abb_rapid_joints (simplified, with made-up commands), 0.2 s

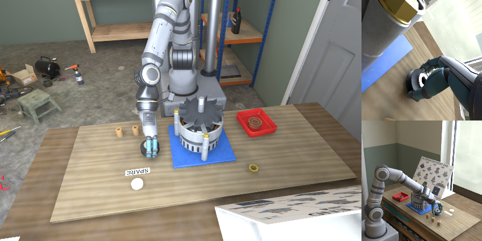R joints 10 8 -17 120 45 18 -67, 473 -163 32, 4 -14 -99, 100 0 4, 53, tips 12 5 105, 20 72 105, 5 71 106. Torso joints 404. Base. Camera 913 -127 527, -74 10 -67, 14 99 -1
MoveAbsJ [10.1,8.2,-17.3,120.1,44.5,18.2,-67.1], v10, fine, tool0;
g_MoveTo 53.5;
Set_thumb [12.4,5.0,104.7];
Set_index [20.2,71.5,105.4];
Set_middle [5.1,70.6,105.5];
Set_torso [404.2];
Set_base [0.0,0.0,0.0];

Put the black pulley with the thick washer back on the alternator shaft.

g_MoveTo 45.8;
Set_thumb [12.4,9.0,104.7];
Set_index [20.2,66.5,105.4];
Set_middle [5.0,65.6,105.5];
Set_base [-0.1,0.1,0.0];
